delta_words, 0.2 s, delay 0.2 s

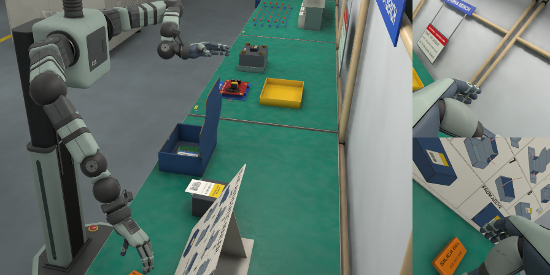R -166 864 934, -7 99 -11, 84 0 -55, 80, tips 12 -7 104, 18 85 105, 3 86 105, -11 87 103. L 55 534 1671, 74 1 -68, -68 1 -74, 81, tips 13 11 103, 18 -89 104, 3 -89 105, -10 -90 102. Base. Camera 940, 1 47 88, 100 -2 0

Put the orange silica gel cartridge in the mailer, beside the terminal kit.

R left 1 down 13 away 1 tipaway 0 open 1t500496500i500503500m500504500r500503500 L left 1 up 1 away 1t500500500i500500500m500500500r500500500 B500500500
